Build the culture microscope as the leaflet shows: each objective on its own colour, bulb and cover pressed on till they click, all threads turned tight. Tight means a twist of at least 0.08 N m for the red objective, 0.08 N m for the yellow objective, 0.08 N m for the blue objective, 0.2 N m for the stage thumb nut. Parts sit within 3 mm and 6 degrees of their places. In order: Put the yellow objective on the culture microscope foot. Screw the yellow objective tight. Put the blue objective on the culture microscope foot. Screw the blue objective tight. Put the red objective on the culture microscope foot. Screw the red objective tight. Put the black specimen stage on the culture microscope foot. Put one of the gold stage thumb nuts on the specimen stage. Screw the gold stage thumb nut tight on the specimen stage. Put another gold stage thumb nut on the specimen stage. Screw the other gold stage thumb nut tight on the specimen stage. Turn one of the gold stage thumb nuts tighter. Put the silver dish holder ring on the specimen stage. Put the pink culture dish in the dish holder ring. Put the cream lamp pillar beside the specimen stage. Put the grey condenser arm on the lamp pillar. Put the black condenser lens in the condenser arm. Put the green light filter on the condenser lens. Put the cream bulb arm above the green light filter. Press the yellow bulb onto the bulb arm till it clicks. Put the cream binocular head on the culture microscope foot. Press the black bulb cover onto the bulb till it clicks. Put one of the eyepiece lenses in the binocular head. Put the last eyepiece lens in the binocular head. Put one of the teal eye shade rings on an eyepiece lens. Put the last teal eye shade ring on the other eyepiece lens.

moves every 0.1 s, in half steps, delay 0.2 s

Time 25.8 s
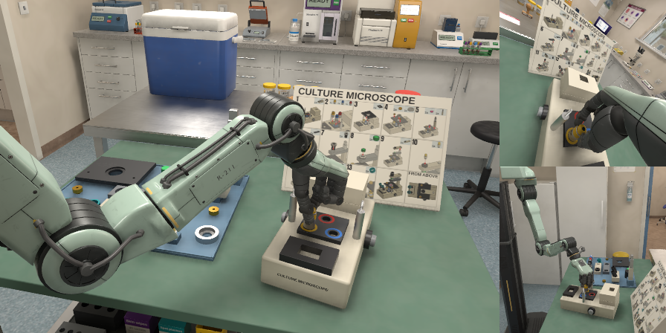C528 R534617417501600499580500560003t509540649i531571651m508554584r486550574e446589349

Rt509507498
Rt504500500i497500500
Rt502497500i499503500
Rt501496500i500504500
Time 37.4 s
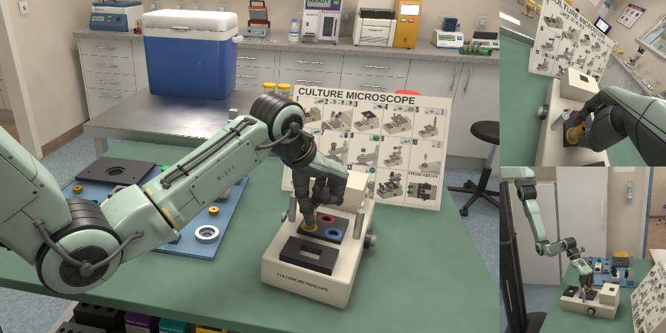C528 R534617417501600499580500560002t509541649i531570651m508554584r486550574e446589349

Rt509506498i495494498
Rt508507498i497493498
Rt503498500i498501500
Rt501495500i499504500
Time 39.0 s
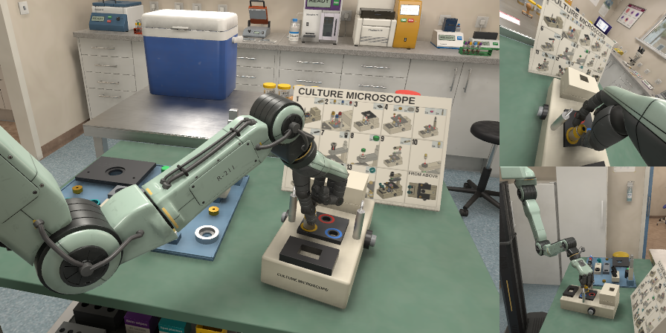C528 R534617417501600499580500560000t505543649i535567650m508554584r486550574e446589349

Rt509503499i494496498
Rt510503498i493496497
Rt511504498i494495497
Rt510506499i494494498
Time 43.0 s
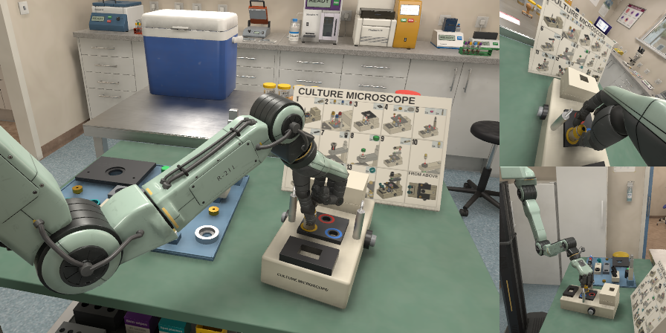C528 R534617417501600499580500560000t507543649i534567650m508554584r486550574e446589349

Rt510503499i493496498
Rt510505499i493495498
Rt509506498i494494498
Rt508507498
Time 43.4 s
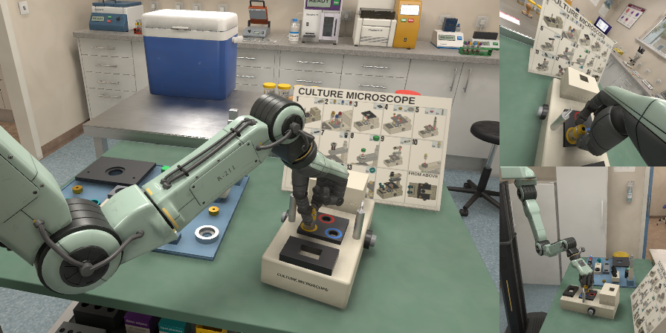C528 R534617417501600499580500560006t512538649i528572651m508554584r486550574e446589349

Rt504499499i498501499
Rt502496500i500504500
Rt501496500i501504500
Rt496498500i505502500
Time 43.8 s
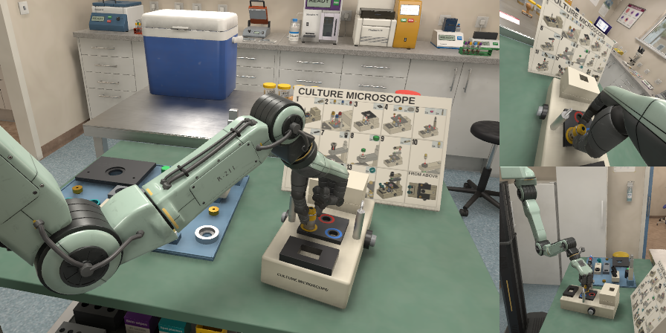C528 R534617417501600499580500560010t519535649i521574650m508554584r486550574e446589349

Rt489502500i510499500
Rt485506500i514494500
Rt487508500i512492500
Rt495508499i505492499
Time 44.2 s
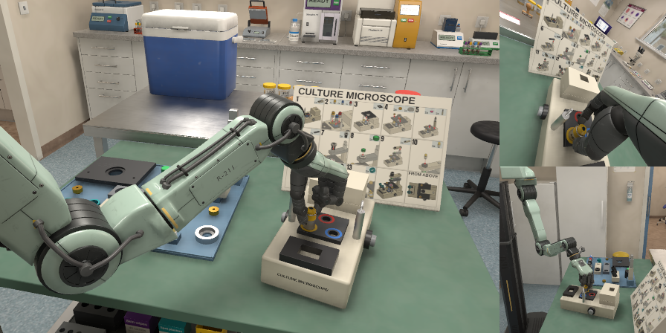C528 R534617417501600499580500560014t514532649i527577650m508554584r486550574e446589349

Rt502509500i498492499
Rt506509499i494492498
Rt507505500
Rt506502500
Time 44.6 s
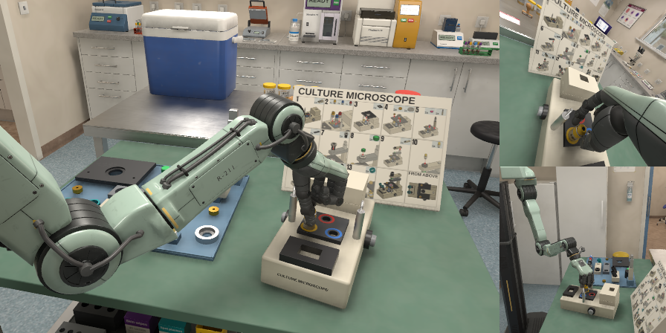C528 R534617417501600499580500560000t504542649i537567650m508554584r486550574e446589349

Rt507502500i496496498
Rt508502499i495497498
Rt509502499i494497498
Rt510503499i494496498
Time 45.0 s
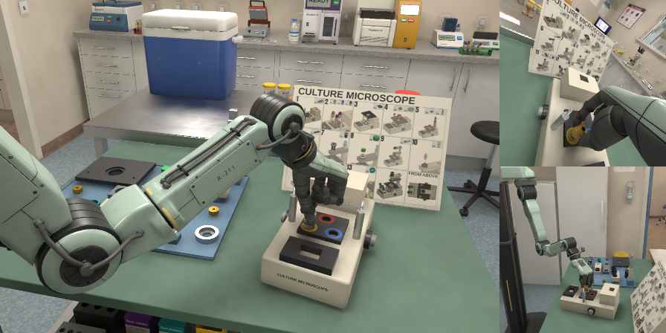C528 R534617417501600499580500560000t507543649i534568650m508554584r486550574e446589349

Rt510504499i494495498
Rt510505498i494494498
Rt509507498i495494498
Rt505499500i497500500
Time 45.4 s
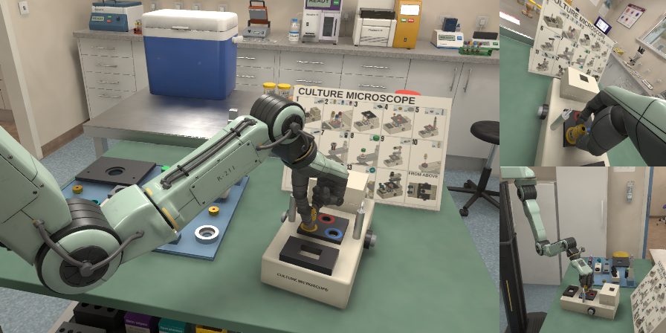C528 R534617417501600499580500560007t513537649i527573651m508554584r486550574e446589349

Rt502497500i499503500
Rt501496500i500505500
Rt498497499i503503499
Rt492500500i508500500
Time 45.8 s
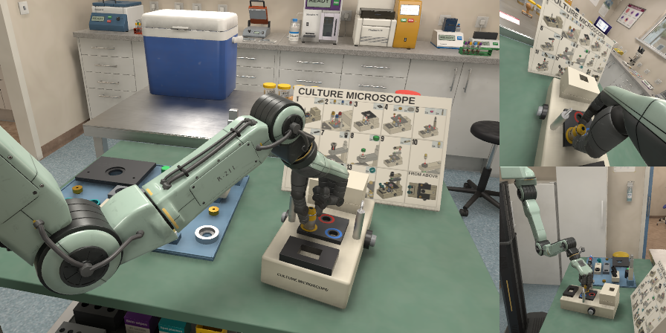C528 R534617417501600499580500560011t519534649i521575651m508554584r486550574e446589349

Rt486505500i513496500
Rt485508500i513492500
R500500500t492508500i508492500
Rt500508500i501492499
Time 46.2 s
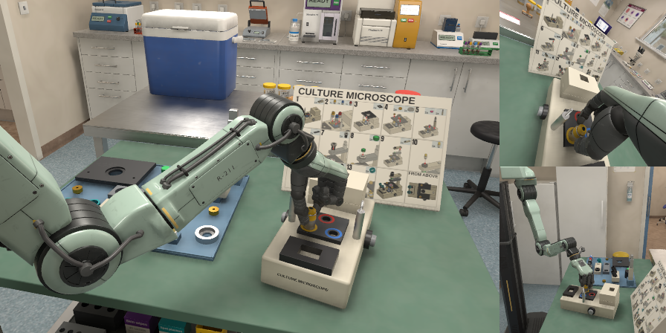C528 R534617417501600499580500560013t511533649i530576651m508554584r486550574e446589349

Rt506509499i496492498
Rt507508499i494492498
Rt506503500i496495499
Rt506502500i496496499
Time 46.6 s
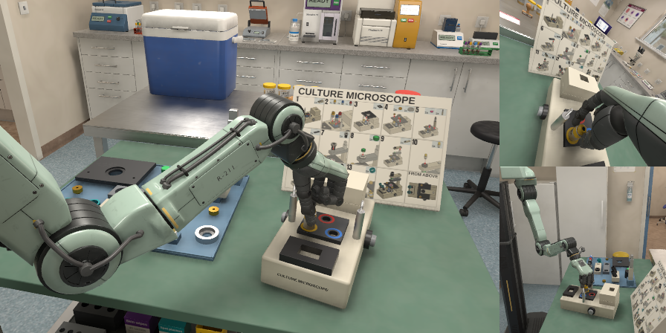C528 R534617417501600499580500560000t505543649i536567650m508554584r486550574e446589349

Rt508502500i496497498
Rt508502499i494497498
Rt510503499i494496498
Rt510504498i494496497
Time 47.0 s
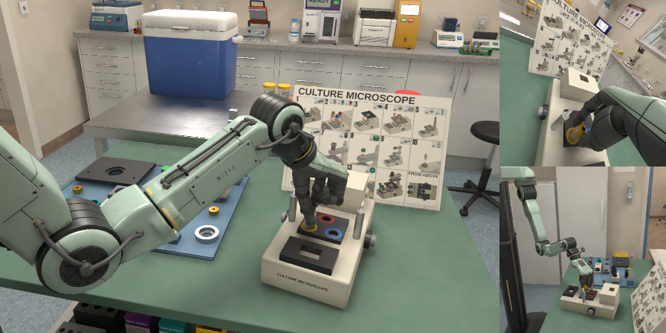C528 R534617417501600500580500560001t507541649i533568651m508554584r486550574e446589349

Rt510505498i494495497
Rt510506498i495494498
Ri497493498
Rt503498500i498501500
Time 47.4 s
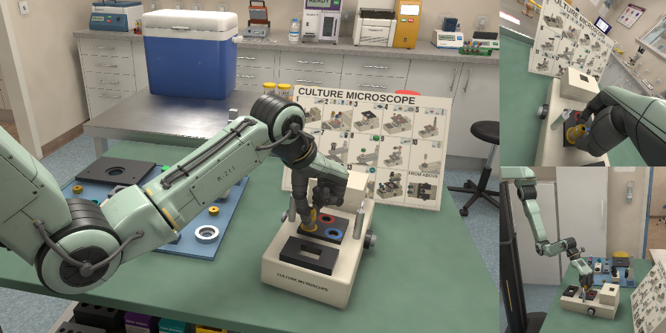C528 R534618417501600499580500560008t514537649i525573650m508554584r486550574e446589349

Rt501496500i499504500
Rt500496500i501504500
Rt495498500i506502500
Rt488503500i511498500
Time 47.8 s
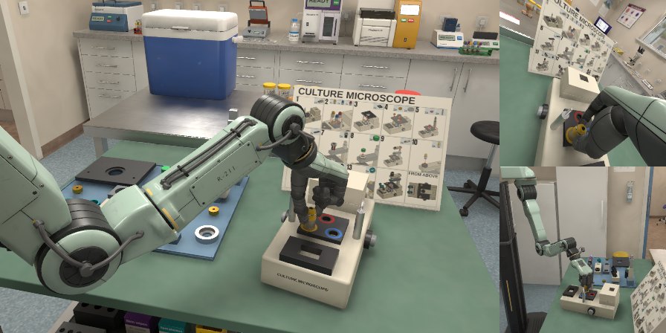C528 R534617417501600499580500560012t519534649i521575650m508554584r486550574e446589349

Rt485507500i514494500
Rt489509500i511492500
Rt497508499i504492499
Rt503508499i497492498
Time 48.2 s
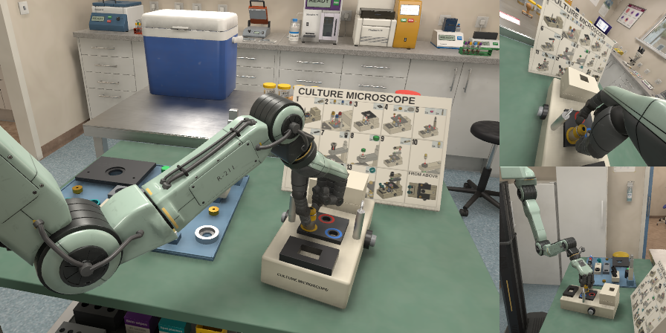C528 R534617417501600499580500560011t507535649i533575651m508554584r486550574e446589349

Rt506508499i494492498
Rt507505500
Rt506503500i496496499
Rt507502500
